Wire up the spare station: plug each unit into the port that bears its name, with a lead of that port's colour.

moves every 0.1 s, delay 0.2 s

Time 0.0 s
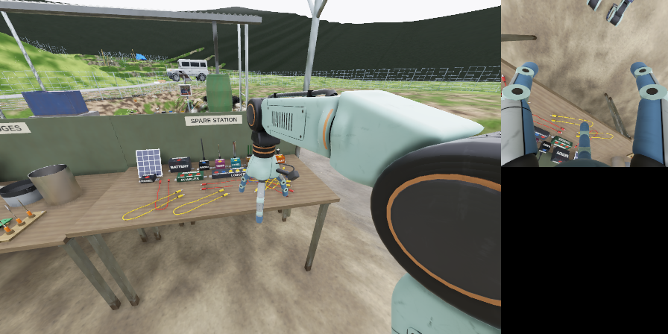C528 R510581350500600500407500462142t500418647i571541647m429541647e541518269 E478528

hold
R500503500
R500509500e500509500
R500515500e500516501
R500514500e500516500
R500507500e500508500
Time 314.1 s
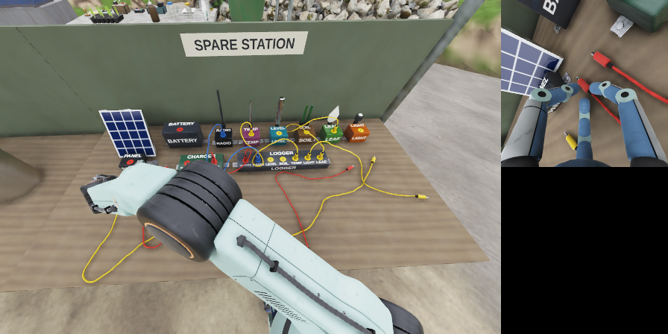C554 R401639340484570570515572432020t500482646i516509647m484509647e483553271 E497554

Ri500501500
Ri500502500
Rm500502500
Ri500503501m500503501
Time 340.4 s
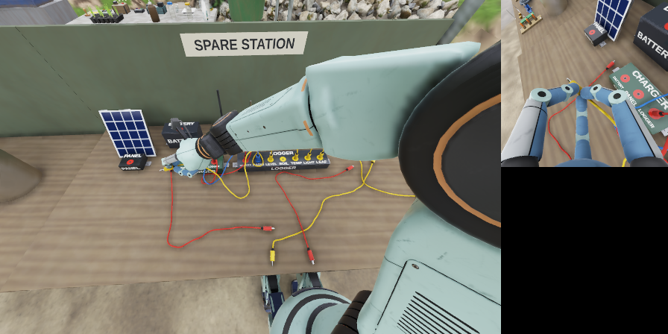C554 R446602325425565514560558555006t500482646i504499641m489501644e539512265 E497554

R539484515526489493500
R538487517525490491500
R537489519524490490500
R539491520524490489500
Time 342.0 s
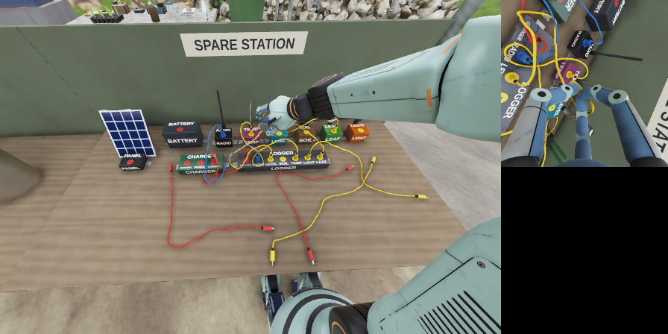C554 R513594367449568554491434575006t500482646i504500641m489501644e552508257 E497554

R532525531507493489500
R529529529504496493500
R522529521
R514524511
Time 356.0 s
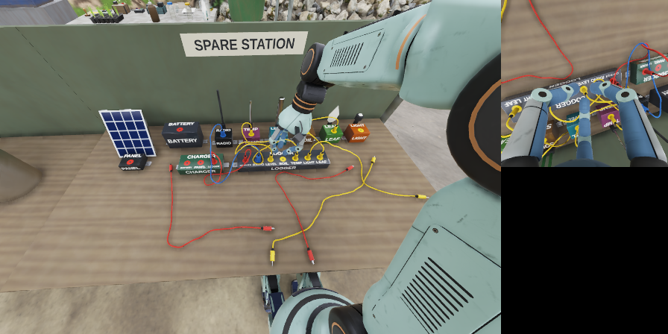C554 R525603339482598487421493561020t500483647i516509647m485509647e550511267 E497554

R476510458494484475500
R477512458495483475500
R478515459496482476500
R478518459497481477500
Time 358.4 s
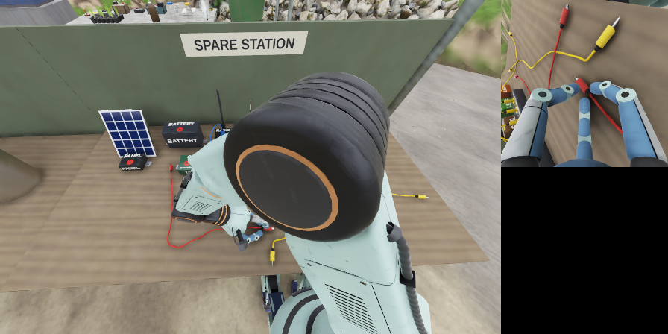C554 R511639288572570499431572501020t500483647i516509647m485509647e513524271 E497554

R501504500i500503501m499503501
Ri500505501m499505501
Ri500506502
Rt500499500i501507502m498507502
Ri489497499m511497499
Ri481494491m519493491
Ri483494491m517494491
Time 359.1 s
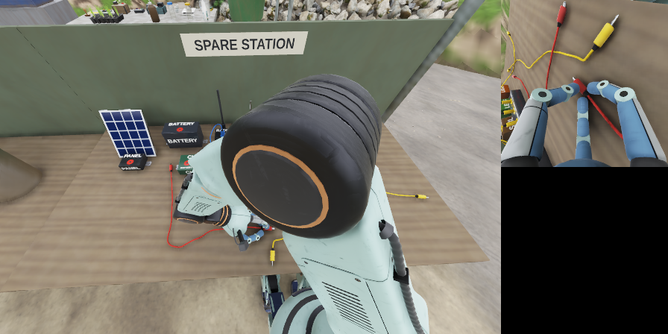C554 R511641288572570499430572501017t500482647i515505645m485505645e512525272 E497554

Ri489498494m511498494
Ri489501496m510501496
hold
hold
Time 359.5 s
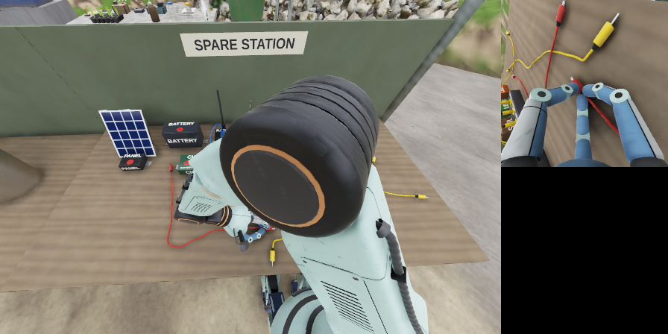C554 R511641288572570499430572501007t500482647i508501643m492501643e512526272 E497554

hold
hold
hold
R488490507
R476478513500500501500
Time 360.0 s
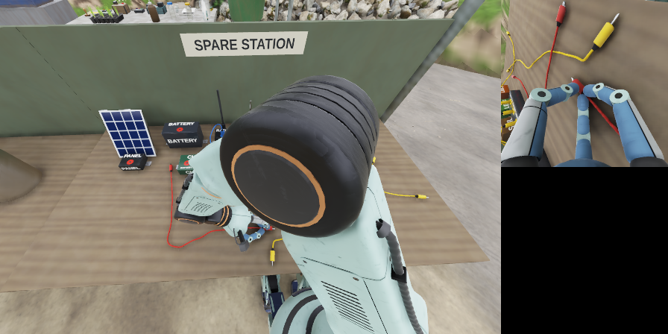C554 R511641288572570499430572501008t500482646i508502644m492502644e512526272 E497554

R465472516503500505500
R460470517506500509500
R457470516509500514500
R454472515511500518500
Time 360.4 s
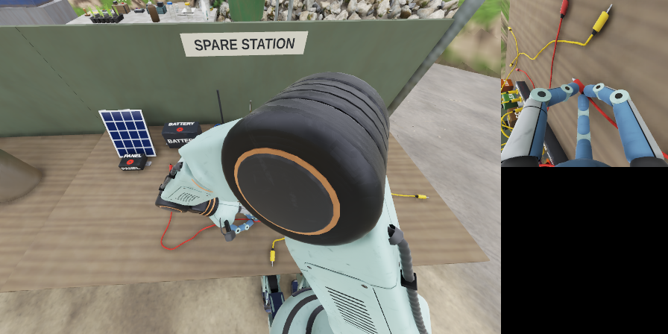C554 R500632294568573501427568503008t500482646i508503645m492503644e512524270 E497554

R452473513511501520500
R452476512510501519500
R450478513510501519500
R449480513509502519500
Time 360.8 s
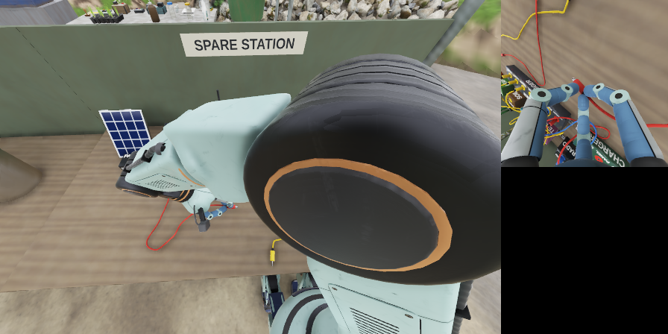C554 R479620301547587513412546513008t500482646i508503645m492503644e517519265 E497554

R448481513508503520500
R448483513508503520500
R449485513507503519500
R448486514507504519500
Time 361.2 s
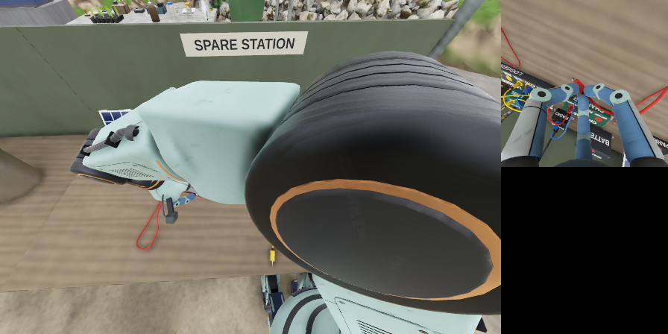C554 R456612306522595523404517520008t500482646i508503645m492503644e517518263 E497554

R448489515506505519500
R447490516505505520500
R448492517504505519500
R448493520504506520500
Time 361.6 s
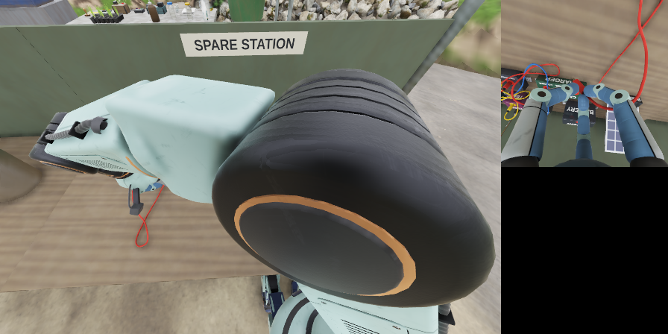C554 R432606313497595531405488527008t500482646i508503645m492503644e512520263 E497554

R448496522504507520500
R451499524503507520500
R451502528502508521500
R453505531502508521500
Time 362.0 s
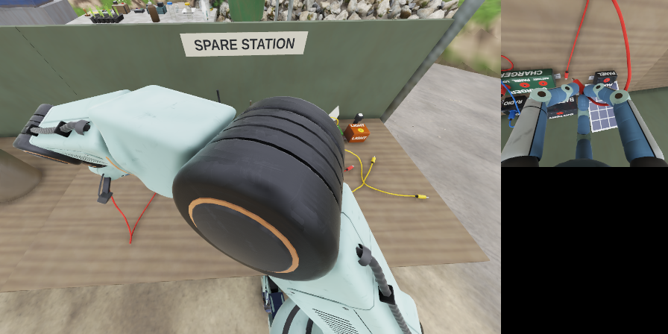C554 R409603322474589538415461535008t500482646i508503645m492503644e505526265 E497554

R457510535501508520500
R461516538501508519500
R468525539500507516500
R477532537500505511500
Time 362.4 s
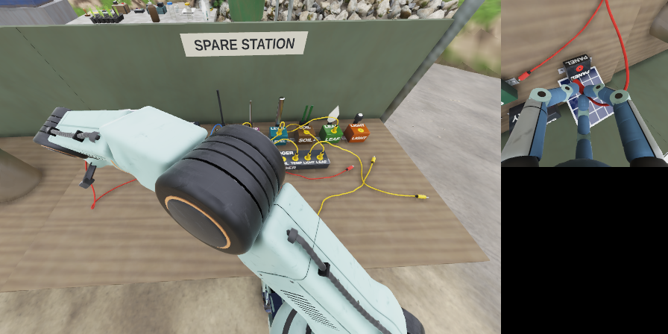C554 R388605335455578543435438543008t500482646i508503645m492503644e495537271 E497554

R486534529501503506500
R493530519
R498519510
R501510504
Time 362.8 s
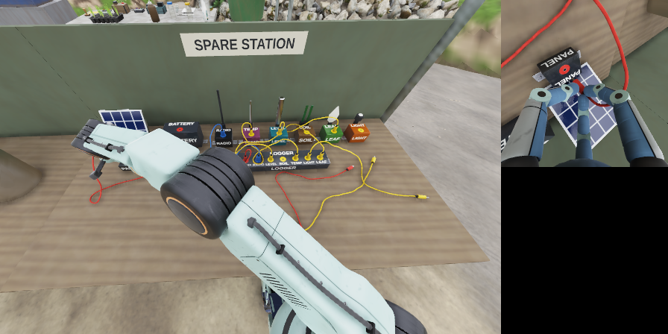C554 R379617349448571547446430547008t500482646i508503645m492503644e487554277 E497554

R501504501
hold
hold
R500503499499500501500
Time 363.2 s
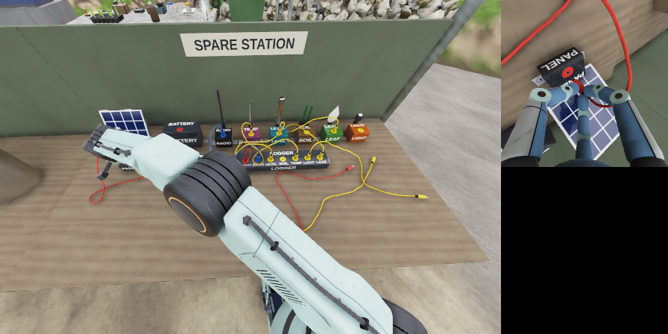C554 R379621351447571547447430547008t500482646i508503645m492503644e486557279 E497554

R500506498
R501507498499500500500
R501507498498500500500
R500506500
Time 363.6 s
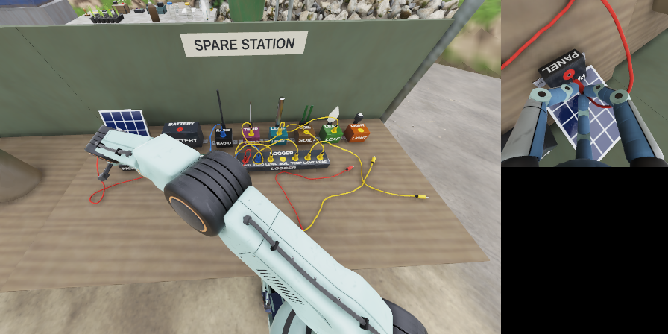C554 R379622350447571546447430547008t500482646i508503645m492503644e486557279 E497554

R499505503
R499505504
R499506504
R500506502
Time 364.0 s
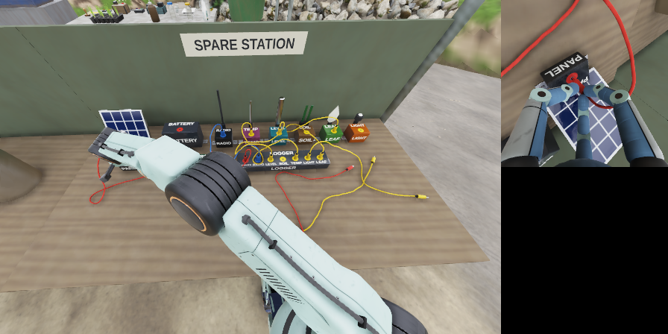C554 R379625351447572545447430549008t500482646i508503645m492503644e486559280 E497554

R502507499
R502507498
hold
hold
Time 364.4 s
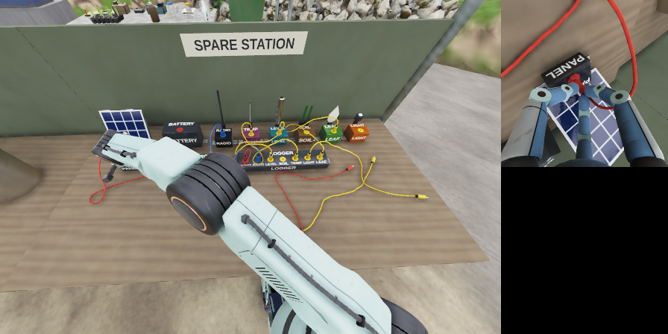C554 R379626351446571545448430548009t500482646i508505645m491505645e485560281 E497554

hold
R500506500
R500508499
hold
hold
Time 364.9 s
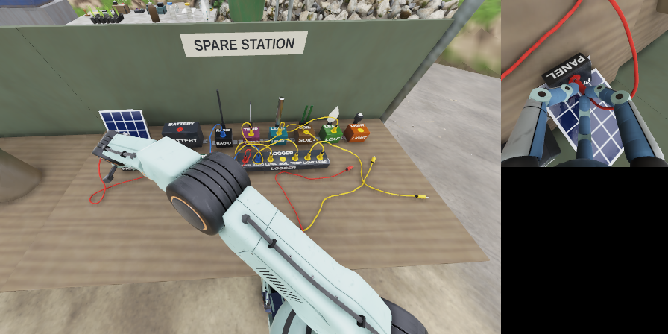C554 R379627351446571545448430548009t500482646i508505645m491505645e485559281 E497554

hold
hold
R501512499
R502517499
R503520498i489495494m510494494
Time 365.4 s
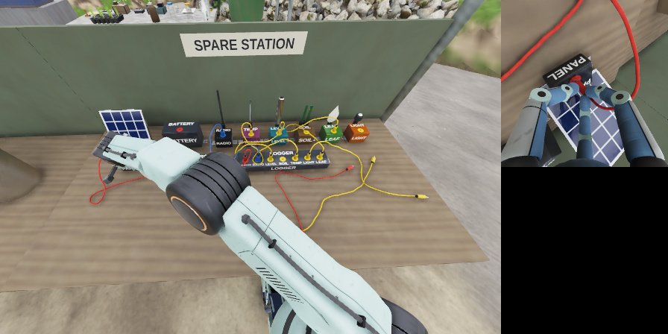C554 R379627351446571545448430548010t500482646i508506645m491506645e485559280 E497554

R502522498
R502518499
R501517500
hold
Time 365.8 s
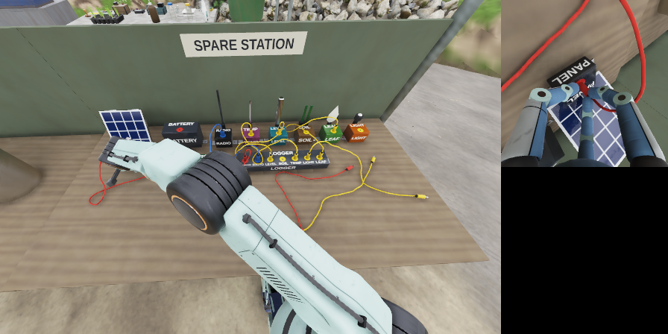C554 R380630350445570546449429548016t500482647i508512646m491512645e485559281 E497554

hold
R499509502
R497503503
R496499504
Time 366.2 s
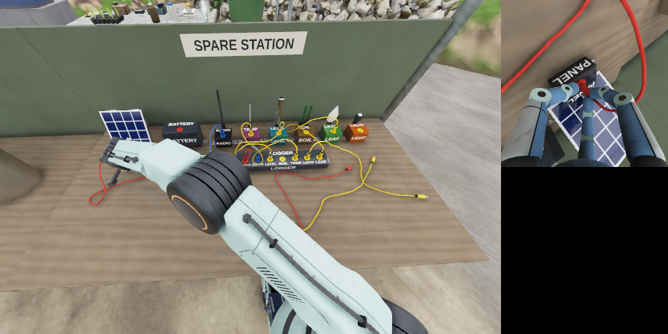C554 R380630350445570546449429548016t500482647i508512646m491512645e485559281 E497554

R497497503
R499498502
Ri489498495m510497495
R500500501m510498495
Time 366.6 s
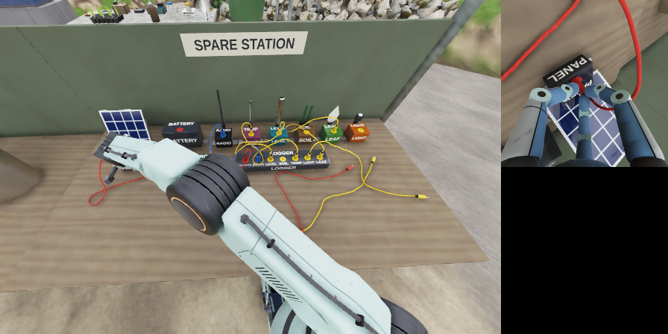C554 R379628351447571545447430549009t500482647i508504644m491504644e485560281 E497554

hold
Ri508506502m492506503
Ri510507502m491507503
R502497499i510508503m490507503
R510488492i505504501m496503501
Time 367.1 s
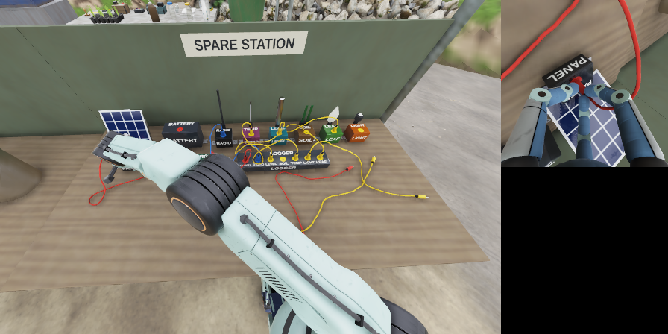C554 R379628351447572545447430549012t500482646i511505645m489506645e485561281 E497554

R518477485501500499500i500500501m500499500
R523471482503497494500i498498500m502499500
R525474482505493487500
R522479486508490479500
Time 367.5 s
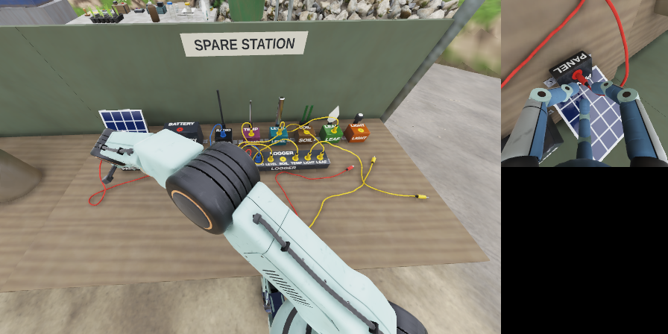C554 R384621347448572546446430547023t500482647i517510647m483510647e489552279 E497554

R520483489510487473500
R518487491510485470500
R519488491508485469500
R521489492506486469500
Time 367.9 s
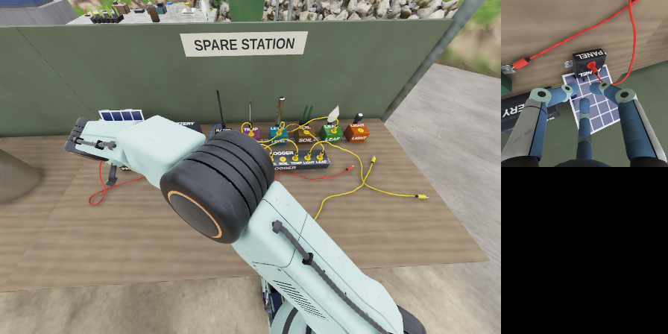C554 R394612341464580548420447528020t500482647i516509647m484509647e493542274 E497554

R523490493505486468500
R526491493502487468500
R529490493500487467500
R533491493498489468500
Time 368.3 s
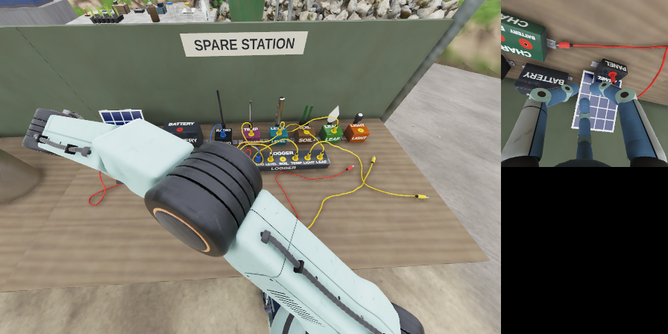C554 R405608338492586551401488505020t500482647i516509647m484509647e489544271 E497554

R537491494495491469500
R541492494492492469500
R543492495491494471500
R547493496490496472500
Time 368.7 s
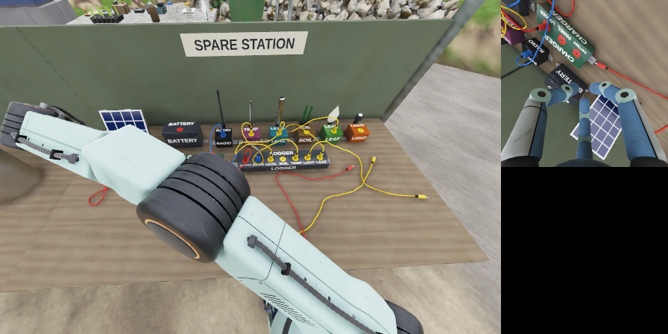C554 R421603336523585548406532488020t500482647i516509647m484509647e486548270 E497554

R550494498488498473500
R553496501487501475500
R550497505488502479500
R535498513492502486500
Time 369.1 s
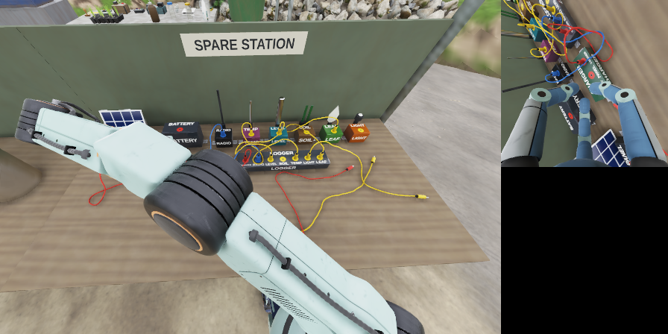C554 R442600335553576538426563476020t500482647i516509647m484509647e487548272 E497554

R517499519
R505501514
hold
hold
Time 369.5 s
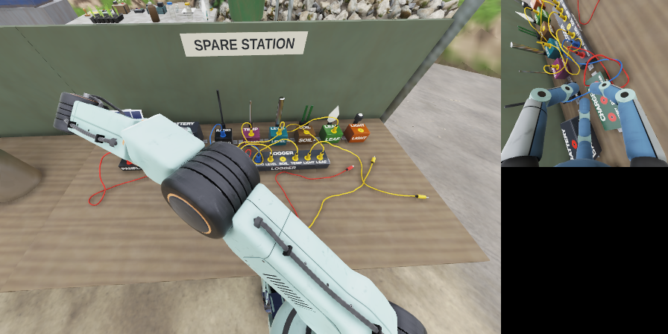C554 R455599340565570530437572471020t500482647i516509647m484509647e489550277 E497554

hold
hold
B500503500
B501508500
B502513500
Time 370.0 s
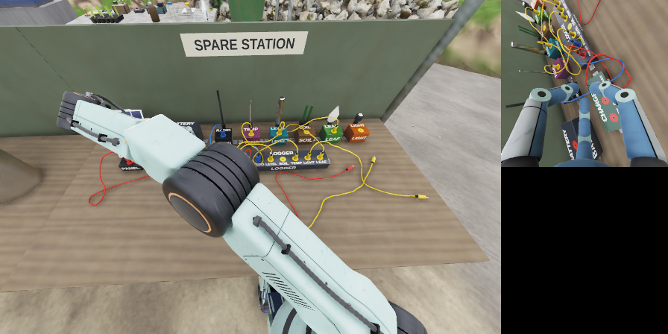C554 R455599341565569530437572471020t500482647i516509647m484509647e489551278 E497554

B502519500
B503524500
B503528500
B504531500
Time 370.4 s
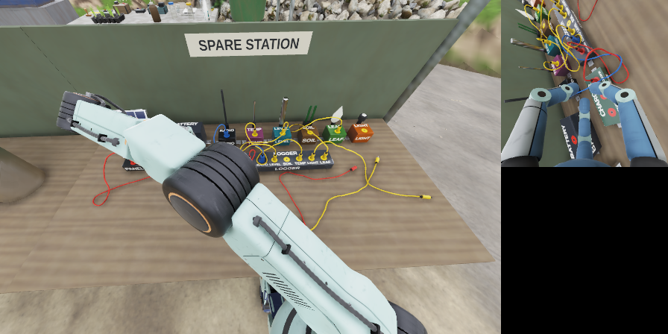C554 R455599341565570530437572471020t500482647i516509647m484509647e488551277 E497554

B504534499
B504535499
B504536500
B504535500
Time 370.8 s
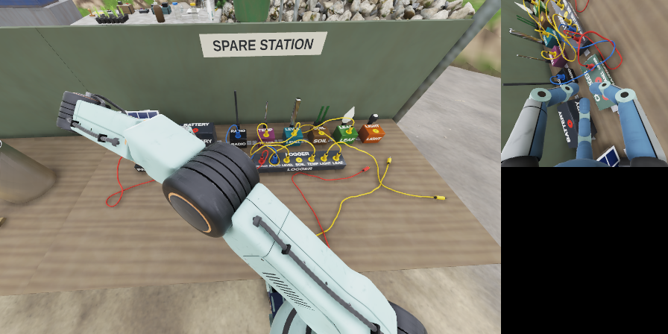C554 R455599341565570530437572471020t500482647i516509647m484509647e489551278 E497554

B504534500
B504532500
B504530500
B503525500
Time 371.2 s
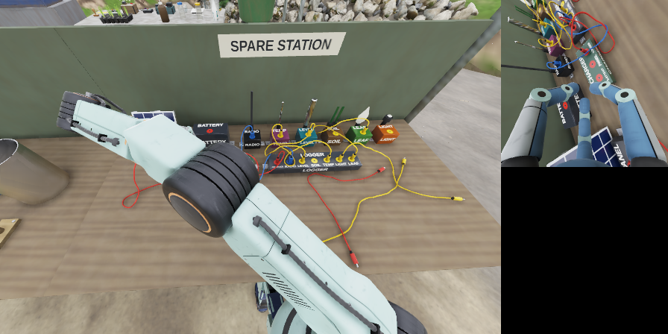C554 R455599341565569530437572471020t500482647i516509647m484509647e489551278 E497554

B503521500
B502516500
B501512500
hold
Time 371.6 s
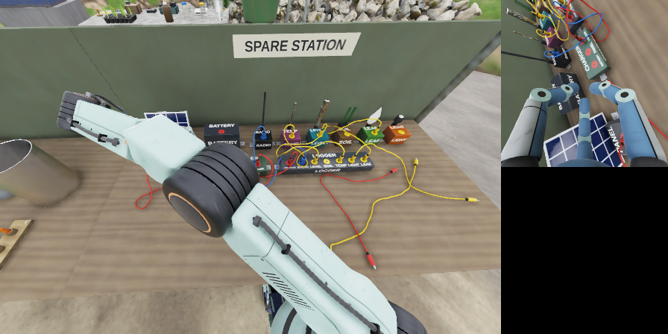C554 R455599341565569530437572471020t500482647i516509647m484509647e489551278 E497554

hold
hold
hold
hold
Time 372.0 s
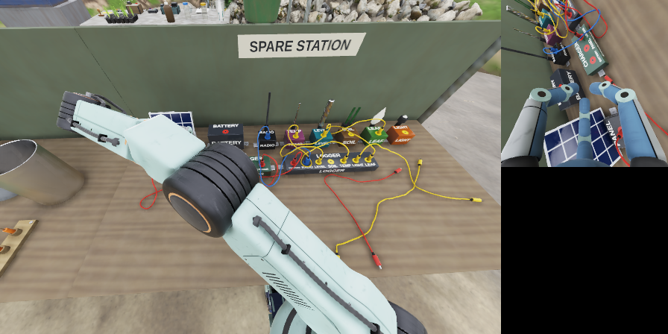C554 R455599341565569530437572471020t500482647i516509647m484509647e489551278 E497554

hold
hold
R499513501501501501500
R498528501501502502500
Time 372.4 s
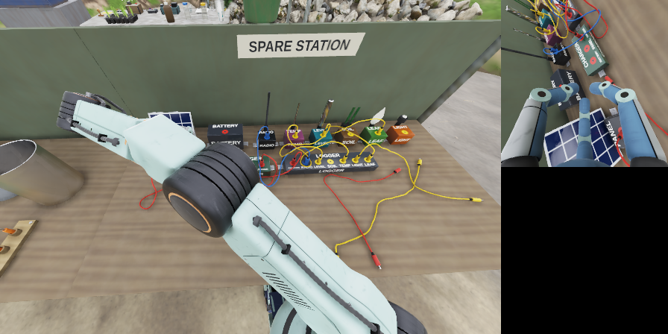C554 R455599341565569530437572471020t500482647i516509647m484509647e489551278 E497554

R497540501501503501500
R497545501500503500500
R498548501499503499500
R499545501499502499500
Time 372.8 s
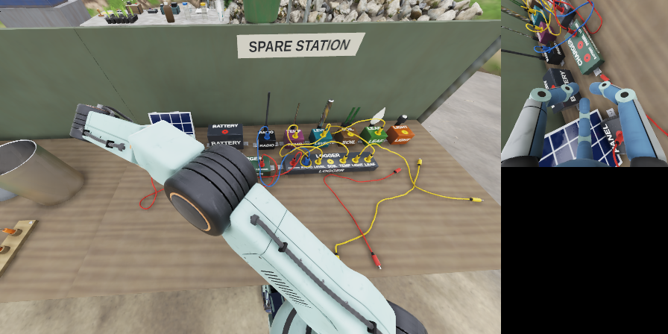C554 R454609341565570529435571474020t500482647i516509647m484509647e488554279 E497554

R499537501
R499526500
R500514500
R500508500
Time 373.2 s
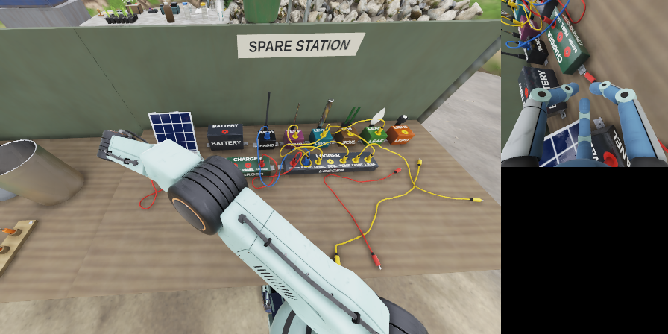C554 R454628341567569526435572475020t500482647i516509647m484509647e484564281 E497554

hold
R500501500
hold
hold
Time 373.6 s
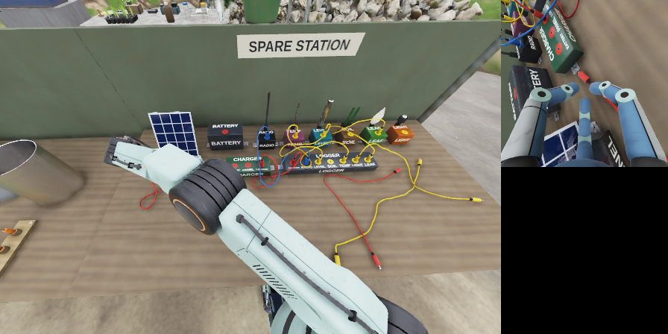C554 R454633341567569526435572475020t500482647i516509647m484509647e484566282 E497554

hold
R506506501500497500500
R512511502500494500500
R515513503500495500500
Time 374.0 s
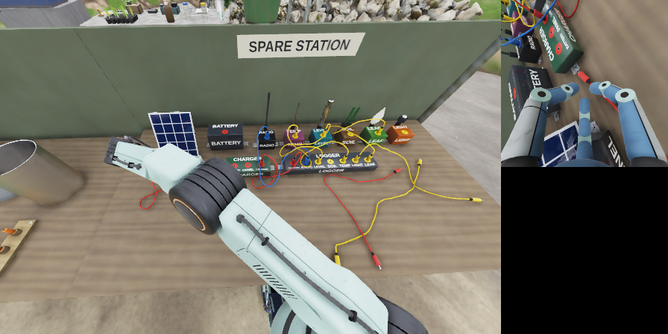C554 R454633341567570527435572474020t500482647i516509647m484509647e484565282 E497554

R514512505
R510512505
R506511503
R502508501
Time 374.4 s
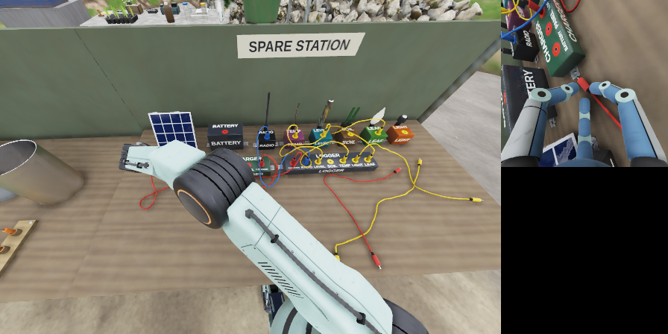C554 R460638343565569531437572471020t500482647i516509647m484509647e487560283 E497554

R500505500i500501500
hold
R501504500i501504501
Rm499504501
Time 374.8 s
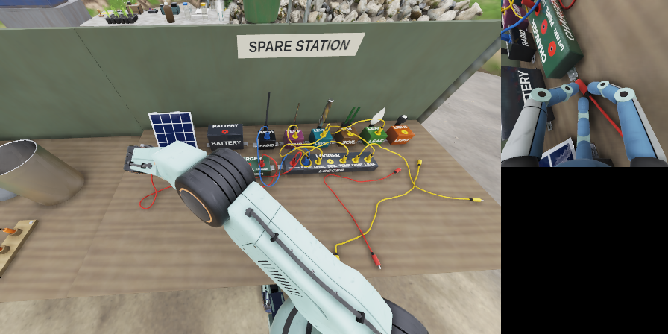C554 R461641344565570531437572471018t500482647i515506646m485506646e487561284 E497554

Ri501506501m499505501
Ri489497498m511497498
Ri481493491m519493491
Ri483494491m517493491
Ri489498494m511498494
Ri490500495m510500495
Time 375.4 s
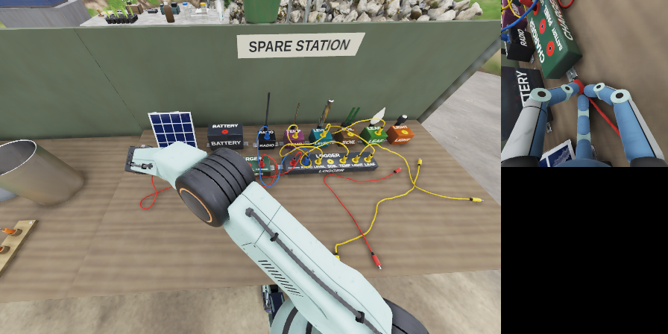C554 R461641344565570530437572471008t500482647i509502644m491502644e488561284 E497554

Ri490500496m510501496
hold
hold
hold
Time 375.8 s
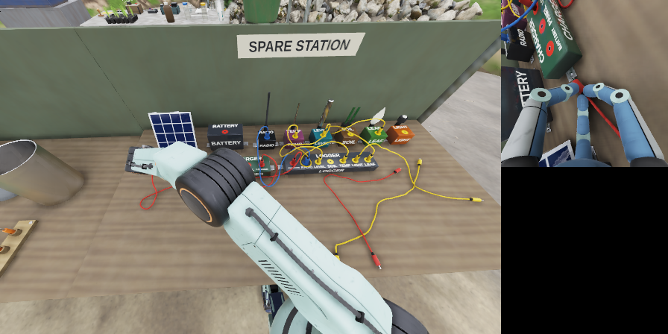C554 R461642344565570530437572471008t500482646i509502644m491502644e488561284 E497554

hold
R498485503
R497469506502501501500
R499462506511504507500
R502462505520507512500
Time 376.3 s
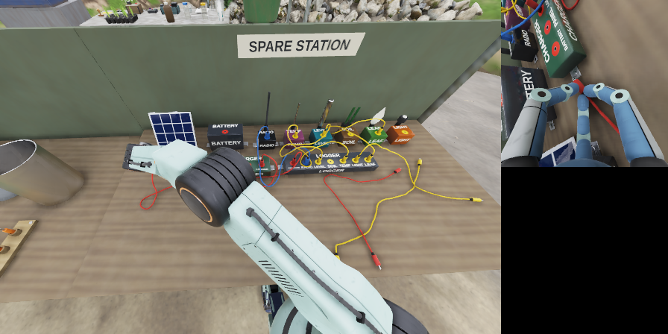C554 R461637344565570531437572471008t500482646i509502644m491502644e488560284 E497554

R506465503524508515500
R509471500523509517500
R511474498522510519500
R513478497521510520500
